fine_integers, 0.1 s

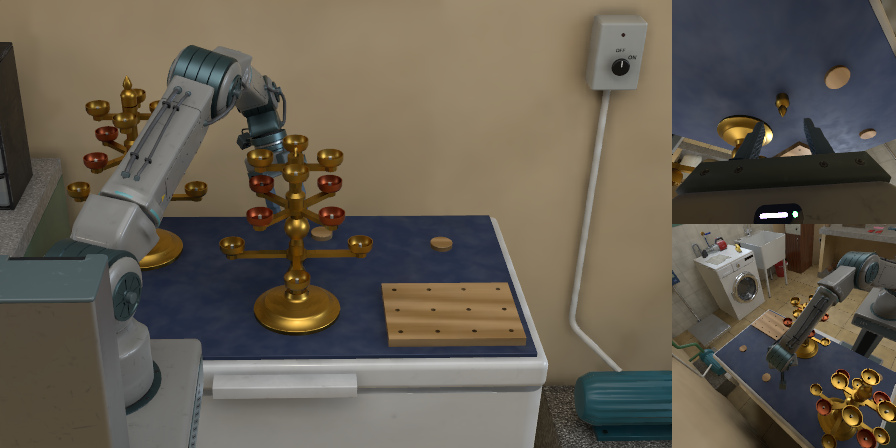R 625 -260 114, -29 -27 -92, 69 -72 -1, 55. Base. Camera -1047 -278 1019, 87 -4 -49, -4 -100 1
62541,-25958,11448,27315,11032,-5723,5544,0,0,0

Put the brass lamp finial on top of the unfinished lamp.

62558,-25558,10205,27220,11005,-5825,5544,11,-6,-2
